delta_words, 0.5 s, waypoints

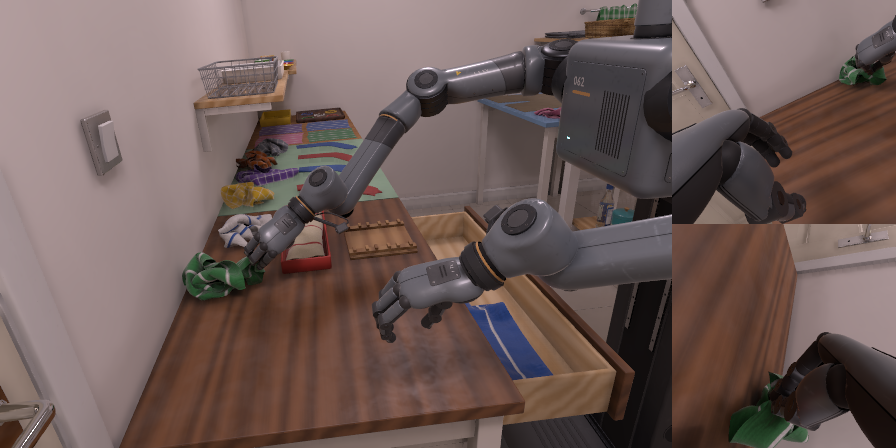R -203 456 844, -62 72 30, -45 -2 -89, 0, tips 16 40 123, 24 49 124, 6 47 124, -13 48 121. L 76 401 535, -21 94 27, 98 20 7, 43, tips 17 -17 124, 26 -76 125, 6 -77 124, -15 -77 121. Base. Camera 1325, -3 41 91, 100 8 0

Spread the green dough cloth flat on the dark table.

R right 7 up 42 near 30 tipnear 6 cw 6 tipright 2t502513495i499492497m500496498r500500500 L up 12 tipaway 10 cw 2 tipright 1 open 2t500501500i500499500m500499500r500499500 B500500500
